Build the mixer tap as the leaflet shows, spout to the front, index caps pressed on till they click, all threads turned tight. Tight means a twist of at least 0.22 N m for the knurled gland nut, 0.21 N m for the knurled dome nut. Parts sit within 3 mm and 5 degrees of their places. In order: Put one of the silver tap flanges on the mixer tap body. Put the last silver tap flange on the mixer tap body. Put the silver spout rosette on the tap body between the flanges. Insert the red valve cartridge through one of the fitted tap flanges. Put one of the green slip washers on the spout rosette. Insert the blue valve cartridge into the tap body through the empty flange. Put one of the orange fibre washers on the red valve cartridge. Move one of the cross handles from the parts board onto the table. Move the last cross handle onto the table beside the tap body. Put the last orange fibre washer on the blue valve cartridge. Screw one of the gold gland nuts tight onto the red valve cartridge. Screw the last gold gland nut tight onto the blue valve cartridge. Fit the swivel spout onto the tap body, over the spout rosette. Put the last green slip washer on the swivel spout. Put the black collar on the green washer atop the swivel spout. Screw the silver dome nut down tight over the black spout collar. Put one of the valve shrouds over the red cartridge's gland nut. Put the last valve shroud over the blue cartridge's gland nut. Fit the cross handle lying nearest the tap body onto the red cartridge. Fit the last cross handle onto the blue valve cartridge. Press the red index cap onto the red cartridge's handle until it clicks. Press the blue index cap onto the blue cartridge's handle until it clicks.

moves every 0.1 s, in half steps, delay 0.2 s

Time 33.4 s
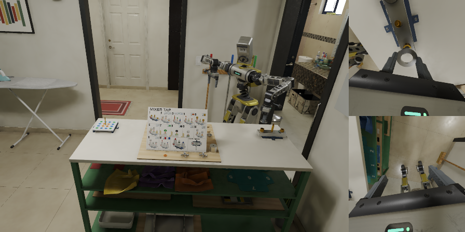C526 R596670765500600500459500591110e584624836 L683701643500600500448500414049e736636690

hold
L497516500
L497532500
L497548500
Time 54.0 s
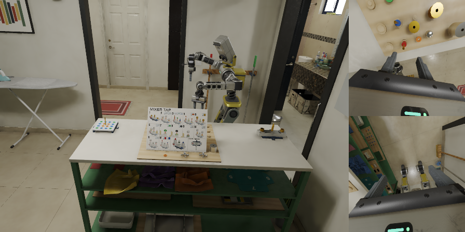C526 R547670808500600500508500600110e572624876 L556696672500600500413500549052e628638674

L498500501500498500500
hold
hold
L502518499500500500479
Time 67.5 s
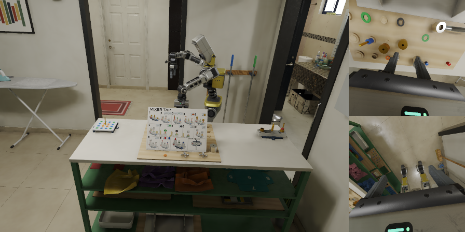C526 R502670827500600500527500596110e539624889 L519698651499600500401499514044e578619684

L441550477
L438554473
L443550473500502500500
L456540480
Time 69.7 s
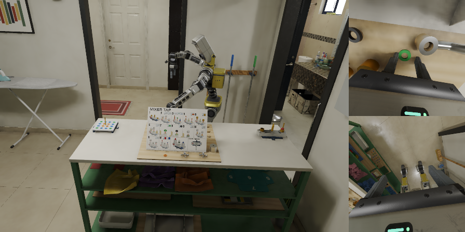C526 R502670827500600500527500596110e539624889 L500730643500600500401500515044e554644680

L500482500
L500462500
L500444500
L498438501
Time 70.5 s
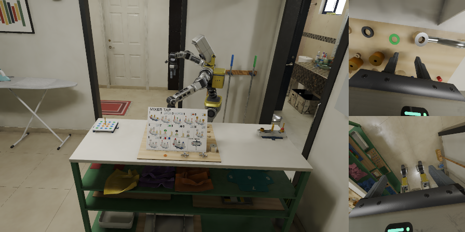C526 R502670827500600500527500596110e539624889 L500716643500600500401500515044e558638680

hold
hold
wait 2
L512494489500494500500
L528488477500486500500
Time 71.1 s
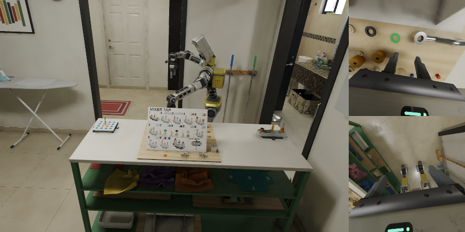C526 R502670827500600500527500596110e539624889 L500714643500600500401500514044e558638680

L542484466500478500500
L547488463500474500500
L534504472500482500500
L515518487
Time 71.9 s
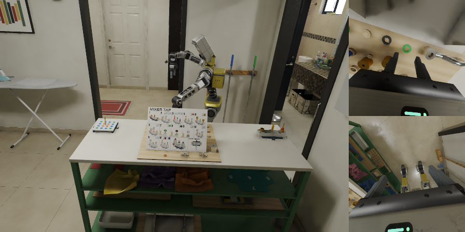C526 R502670827500600500527500596110e539624889 L510714635500600500400500497044e562635680

hold
L500518500
L500538500
L499554498
L499562498
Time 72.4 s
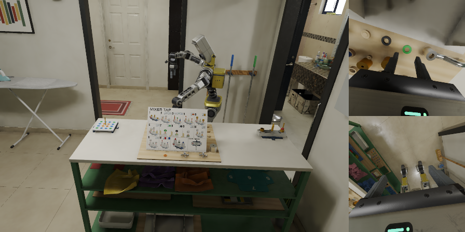C526 R502670827500600500527500596110e539624889 L510718635500600500400500497044e560637679

L500554500
L500538500
L500518500
L500506500
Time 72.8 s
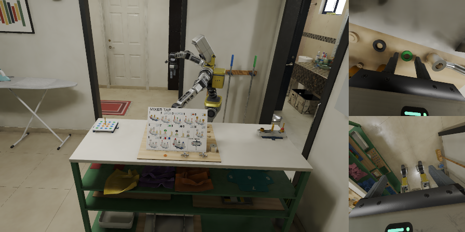C526 R502670827500600500527500596110e539624889 L510730635500600500400500497044e557642680

L500500500
hold
L500500500500500500481
hold
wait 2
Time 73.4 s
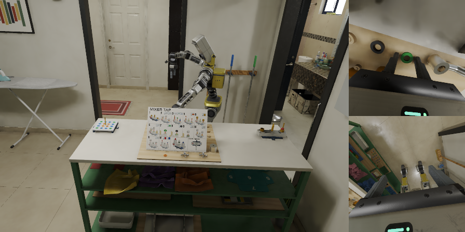C526 R502670827500600500527500596110e539624889 L510730635500600500400500497030e556643680

hold
L500500500500500500494
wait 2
L500478500
L498454504500502500500
L496434525500510500500
L489426550500522500500
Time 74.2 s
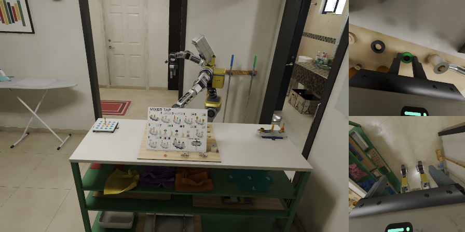C526 R502670827500600500527500596110e539624889 L510726635500600500400500498030e558640679

L484426573500534500500
L482434590500542500500
L480442591502542499500
L483450582502538499500
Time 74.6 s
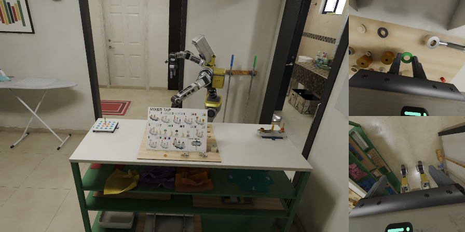C526 R502670827500600500527500596110e539624889 L507710650500600499402500521029e567628680

L486464562502528499500
L491476541500518500500
L495490521500510500500
hold
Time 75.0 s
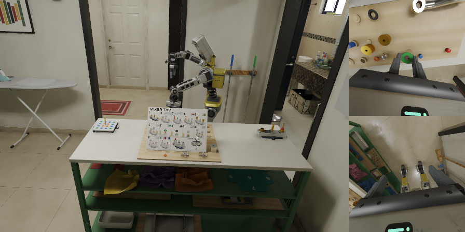C526 R502670827500600500527500596110e539624889 L504701664500600499409500542029e570624682

L500500500
L500500500
B499500501
B494500506
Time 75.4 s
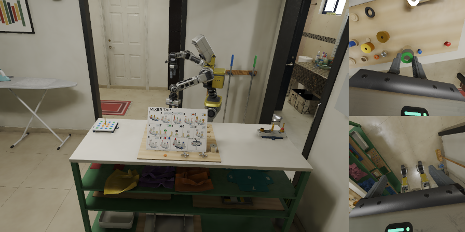C526 R502670827500600500527500596110e539624889 L504701665500600500410500543029e570624682

B485500517
B474499529
R505498496 L505500496 B464499540
L505498496 B455498550
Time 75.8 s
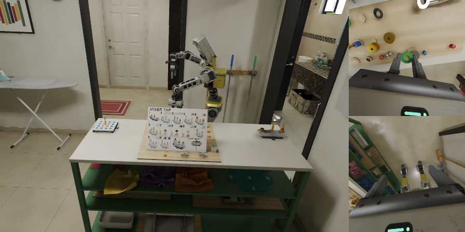C526 R508670819500600500521500598110e540624884 L520701657500600499407501538029e582624679

B448497559
R502498499 L504500499 B442496566
R502498499 B437496570
B434496574
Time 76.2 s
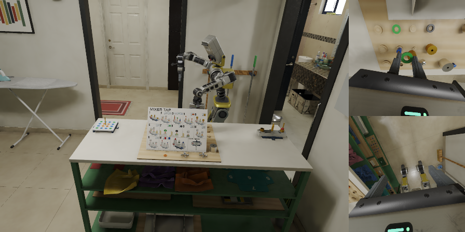C526 R530670797500600500503500600110e549624868 L572701640500600500402500520029e625623674

B433496575
B434495574
B437495572
B441496567
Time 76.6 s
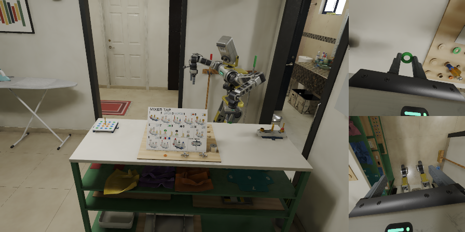C526 R562670777500600500480500598110e564624850 L639701634500600500400500497029e683623678

B447497561
B454498552
B462498543
L496498501 B472499532
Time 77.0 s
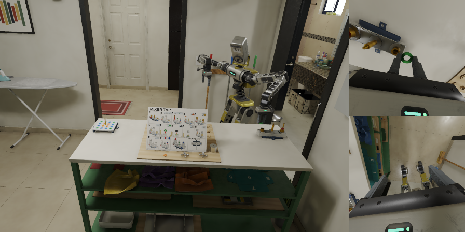C526 R590669767500600500463500593110e579624839 L690701639500600500402500480029e728623692

R497502502 B482500521
L494502499
L494502499
hold
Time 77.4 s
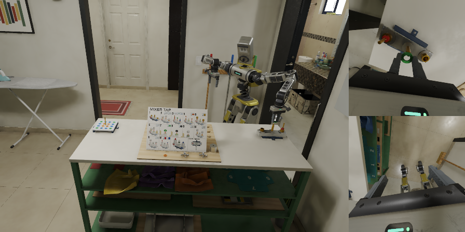C526 R598669765500600500458500591110e585624835 L705701642500600500403500474029e744623699

hold
hold
hold
hold
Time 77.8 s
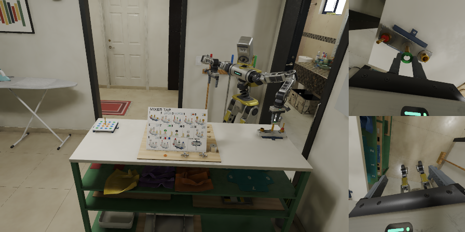C526 R597670765500600500458500591110e585624835 L703701642500600500403500475029e743624698

L497512500
L496522501
L498526501
L498524501
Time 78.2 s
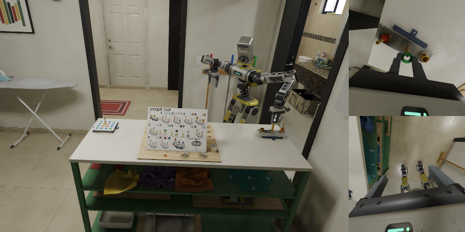C526 R597670765500600500458500591110e585624835 L703704642500600500403500475029e743624697

hold
L500504500
hold
hold
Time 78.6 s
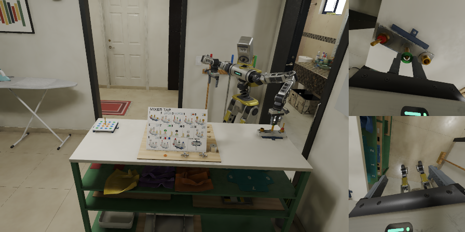C526 R597670765500600500458500591110e585624835 L703707642500600500403500475029e742625697

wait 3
L500506500
L502510499
L502512499
L499510498
hold
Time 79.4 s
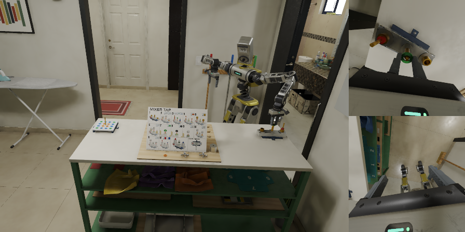C526 R597670765500600500458500591110e585624835 L703709642500600500403500475029e742626696

L500502500
hold
hold
L498514501
L498528501
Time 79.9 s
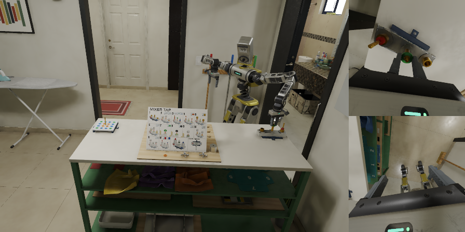C526 R597670765500600500458500591110e585624835 L703709642500600500403500475029e742626696

L500540500
L500544500
L500538500
L500528500
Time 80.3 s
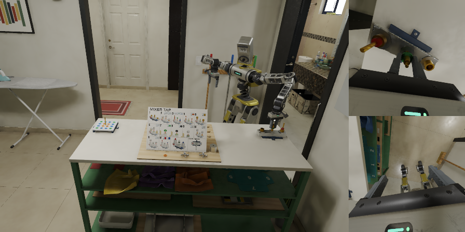C526 R597670765500600500458500591110e585624835 L703718642500600500403500475029e741629694

L500516500
hold
hold
hold
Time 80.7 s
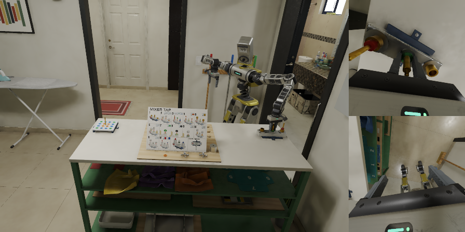C526 R597670765500600500458500591110e585624835 L703721642500600500403500475029e740630693

hold
hold
L499502498
hold
hold
L500502500500500500510
L500502500500500500509
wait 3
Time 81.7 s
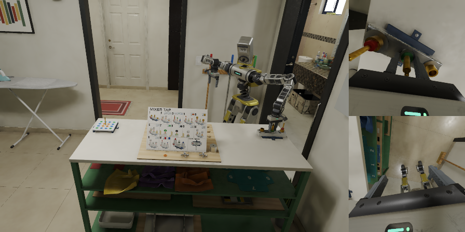C526 R597670765500600500458500591110e585624835 L703721642500600500403500475038e740630693

hold
L500478500
L499452498
L497420500
L487404499
L449418498500508500500
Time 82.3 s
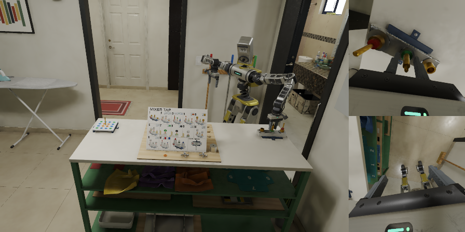C526 R597670765500600500458500591110e585624835 L702711642500600500403500475038e741627695

L411444493500516500500
L393470489502518499500
L396488490502516499500
L419496495501512502500
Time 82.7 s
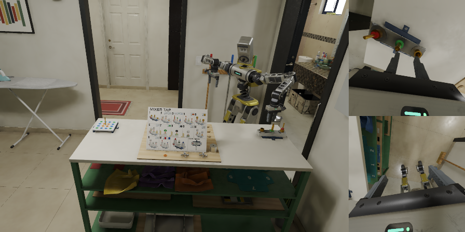C526 R597670765500600500458500591110e585624835 L689698641500600499402500482038e737631691

L446498497500508503500
L473498497
hold
L500500500
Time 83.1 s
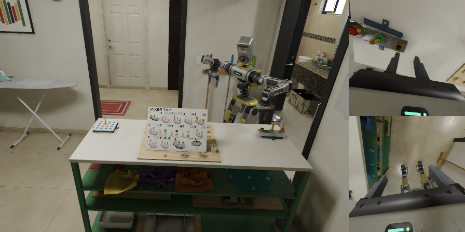C526 R597670765500600500458500591110e585624835 L674697640500600500400500490038e730643685

hold
B501500499
B508500491
B519500477
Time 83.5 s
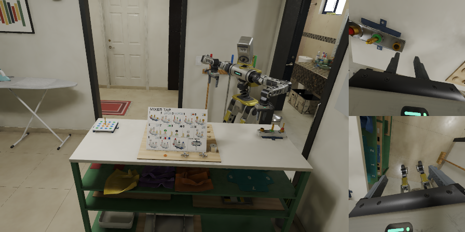C526 R597670765500600500458500591110e585624835 L673696640500600500400500490038e729642685

L494502499 B532499461
R493502500 L492502499 B543498447
L493500500 B552497438
B556497433
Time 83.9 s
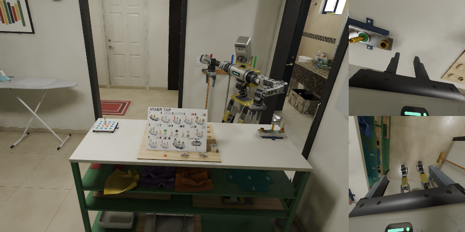C526 R585670769500600500466500594110e577624842 L650697638499600500400499499038e704643677

R498502501 B556496431
B553496434
B547497443
B538498454
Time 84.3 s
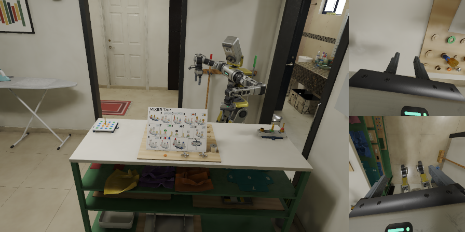C526 R555670783500600500486500599110e563624856 L592697641500600500402500519038e653643668

L504500499500500500500 B526499468
B512500485
R505498496 L506498498
hold
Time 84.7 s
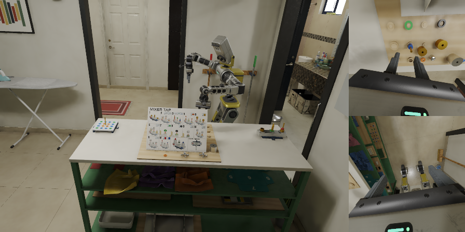C526 R538670795501600500499500600110e556625864 L557697650501600500405501531038e627643668

R502498499
hold
hold
hold
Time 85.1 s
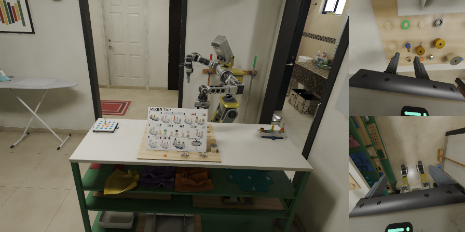C526 R540670794500600500499500600110e557624864 L559696649500600500405500531038e629643668

L498518501500500500493
L497540502
L494564505
L492578506
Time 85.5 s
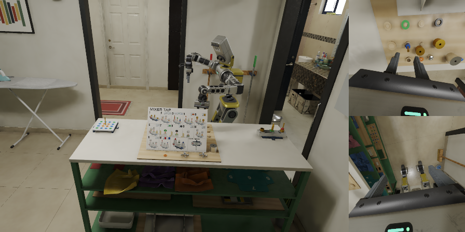C526 R540670794500600500499500600110e557624864 L559699650500600500405500531031e628643668

L494584505
L497580502
L498564501
L500542500
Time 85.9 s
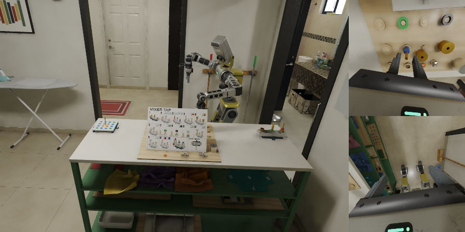C526 R539670794500600500499500600110e557624864 L557716651500600500405500531031e626648668

L500520500
L500506500
hold
hold
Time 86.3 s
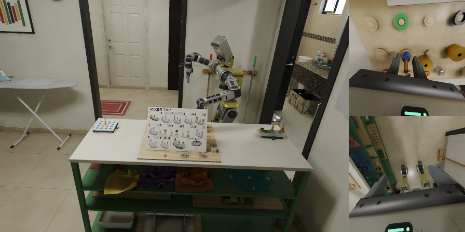C526 R539670794500600500499500600110e557624864 L557724651500600500405500531031e625650668

hold
hold
L502498499
L503498500
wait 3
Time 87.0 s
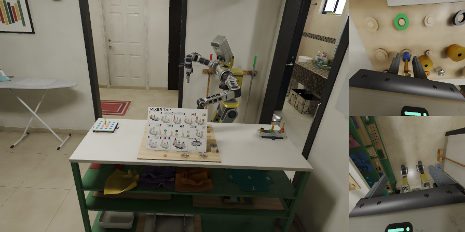C526 R539670794500600500499500600110e557624864 L557724651500600500405500531031e625650668

L500500500500500500482
hold
hold
hold
L500500500500500500493
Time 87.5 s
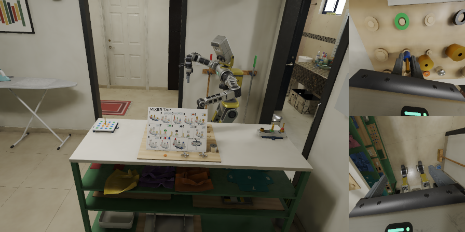C526 R539670794500600500499500600110e557624864 L557724651500600500405500531019e625650668

hold
L500500500500500500504
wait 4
L500478500
L502452499
L512426496
L525410494
L538406492500498500500
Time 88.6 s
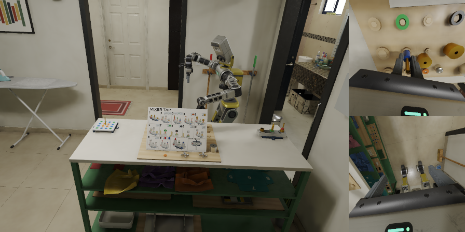C526 R539670794500600500499500600110e557624864 L559714650500600500405500531019e627645668

L547416490500496500500
L543438491
L530460493502498499500
L515480497
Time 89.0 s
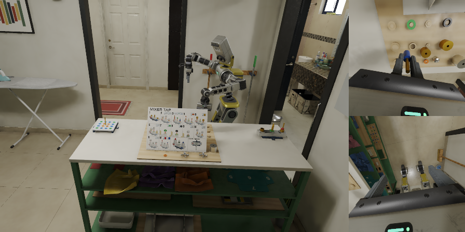C526 R539670794500600500499500600110e557624864 L567698648499600499404500529019e636631670

hold
hold
hold
hold
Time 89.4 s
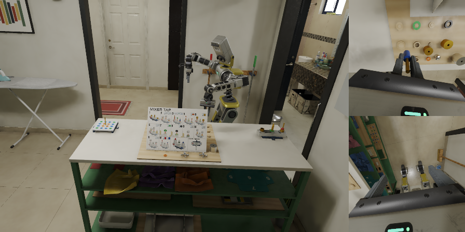C526 R539670794500600500499500600110e557624864 L569694648500600500404500529019e637629671

B499500501
B492500509
B481500523
B467499539
L508498497 B456498553
R506498498 B448497563
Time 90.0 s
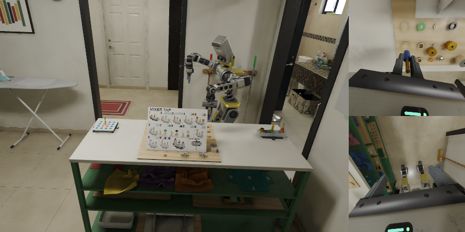C526 R547670788501600500492500600110e560624859 L586694644501600500403501523019e653629671

B444496568
L501500502 B443496568
R500500500 B446497565
B453497558
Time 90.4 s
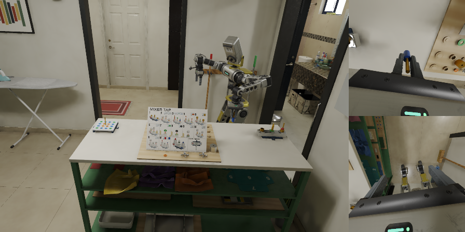C526 R576670772500600500472500596110e574624844 L643694639500600500400500503019e702629679

B463498546
R494502502 B475499531
B488500515
R494502502 L493500500
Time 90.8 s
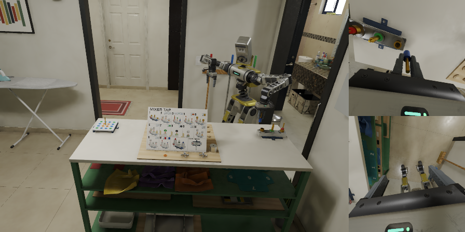C526 R596669765500600500460500591110e585624835 L681694642499600500401499489019e736629691

hold
hold
L502500499
hold
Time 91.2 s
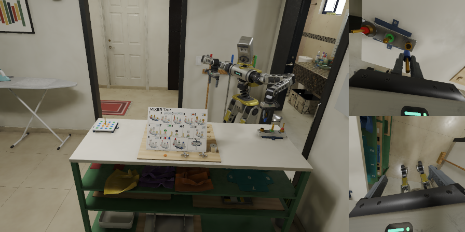C526 R597670765500600500458500591110e585625835 L683694643500600500401500488019e736629691

hold
L496514501
L493530500
L494546499
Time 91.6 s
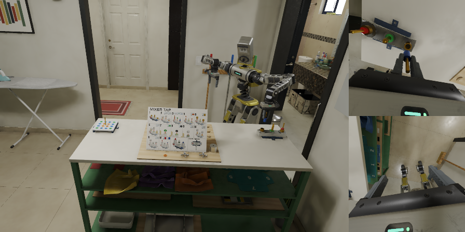C526 R597670765500600500458500591110e585625835 L683695643500600500401500488019e736629691

L499552498
L500546500
L500532500
L500518500
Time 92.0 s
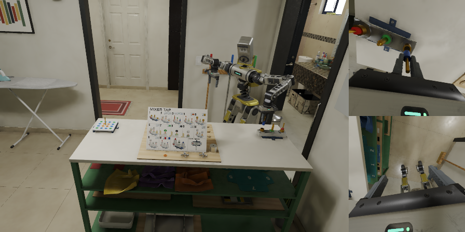C526 R597670765500600500458500591110e585625835 L683704643500600500401500488019e735632689

hold
hold
hold
hold
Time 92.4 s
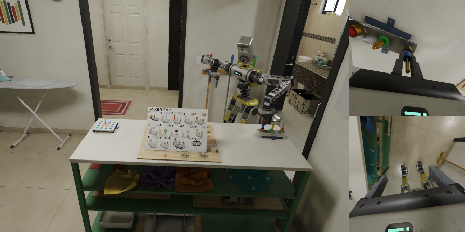C526 R597670765500600500458500591110e585625835 L683708643500600500401500488019e735633689

hold
hold
hold
hold
L497500500
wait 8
L500506500
L500512500
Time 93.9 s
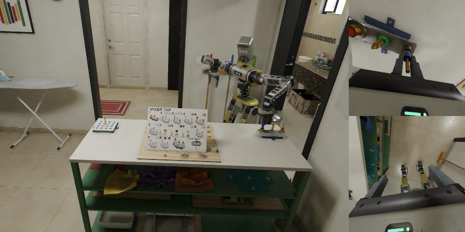C526 R597670765500600500458500591110e585625835 L682708643500600500401500488019e734633689

L502516499
L502512499
L500506500
hold
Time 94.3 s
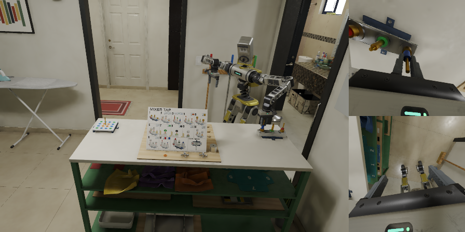C526 R597670765500600500458500591110e585625835 L683711643500600500401500488019e734634689

hold
L500510500
L500522500
L500526500
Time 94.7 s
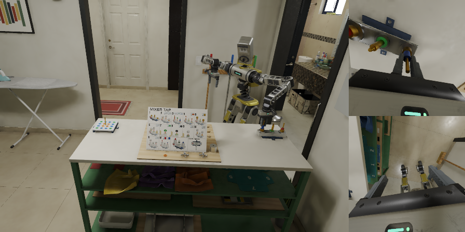C526 R597670765500600500458500591110e585625835 L683712643500600500401500488019e734635689

L500520500
L500512500
hold
hold
